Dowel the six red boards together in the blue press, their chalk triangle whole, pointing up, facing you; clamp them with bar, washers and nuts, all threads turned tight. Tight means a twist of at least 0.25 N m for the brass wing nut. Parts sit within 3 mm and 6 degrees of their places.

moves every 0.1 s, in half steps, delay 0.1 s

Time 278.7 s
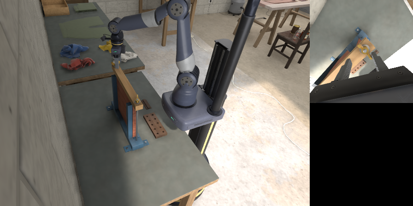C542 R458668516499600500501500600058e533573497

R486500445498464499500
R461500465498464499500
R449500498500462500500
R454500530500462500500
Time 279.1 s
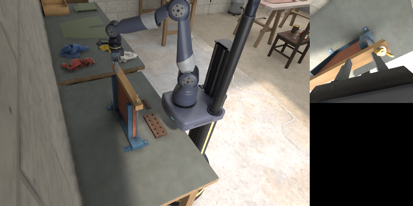C542 R452668509500600500474500596057e529574496

R477500557500462500500
R507500567500462500500
R539500557500464500500
R560500537502464501500
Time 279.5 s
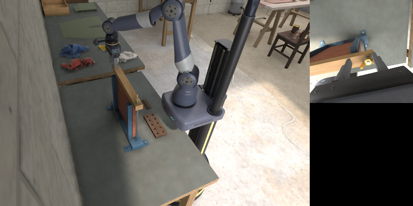C542 R452668521500600499448501585057e527575499

R557500511502470501500
R539500495500482500500
R503502495501518498500
R472504503501552498500
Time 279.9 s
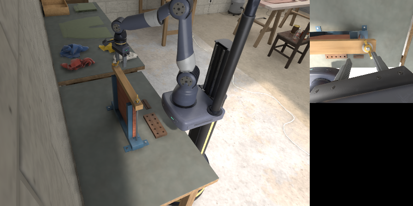C542 R459668522500600500441500581058e533573498

R457508508500564500500
R460512507500558500500
R479508503500534500500
R494502501
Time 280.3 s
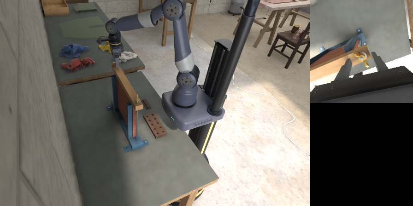C542 R452670523500600500476500597058e526575500

R502500501499502502500
R502500501
hold
R500498500500500500460
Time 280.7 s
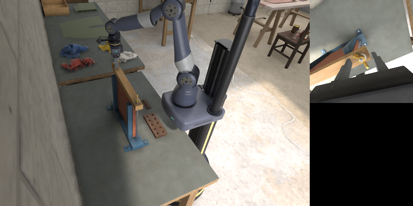C542 R452670523500600500477500597058e526575500

R500498500500500500460
R501500498500500500460
R503500499500500500460
R502498501500500500461
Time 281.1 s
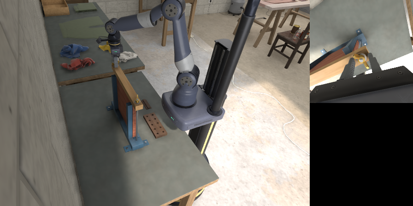C542 R452670523500600500477500597030e526575500

hold
R500500500
hold
R500500500500506500500
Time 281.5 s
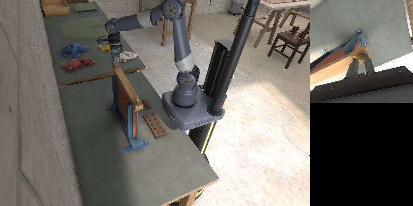C542 R452670523500600500477500597019e526575500

R500500500500540500500
R500500500500576500500
R500500500500594500500
R500500500500598500500
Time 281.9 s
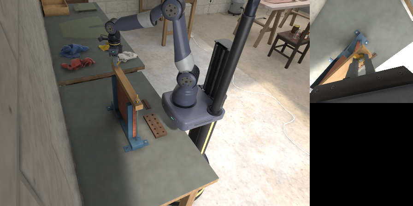C542 R452670523500600500523500597019e526575500

R500500500500598500500
R500500500500598500500
R500500500500600500500
R500500500502598501500
